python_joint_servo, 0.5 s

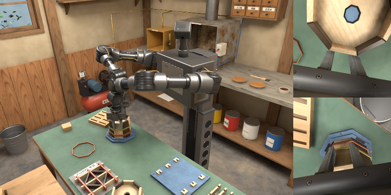R joints 104 24 -114 125 -68 0 134, 422 -172 103, 1 0 -100, -81 59 -1, 33. L joints 103 -10 -114 79 -66 17 54, 511 -48 104, 0 0 -100, -81 58 0, 32. Torso joints 735. Base. Camera 973 1084 920, -46 -77 -45, -85 53 -3
right.servo_j([1.819, 0.420, -1.987, 2.181, -1.191, 0.005, 2.343])
right.gripper.move(0.033)
left.servo_j([1.790, -0.178, -1.995, 1.377, -1.153, 0.295, 0.951])
left.gripper.move(0.032)
torso.move(0.735)
base.move(0.000, 0.000, 0.000)

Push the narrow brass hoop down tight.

right.servo_j([1.783, 0.412, -2.000, 2.156, -1.184, -0.026, 2.326])
left.servo_j([1.760, -0.187, -2.010, 1.359, -1.141, 0.277, 0.943])
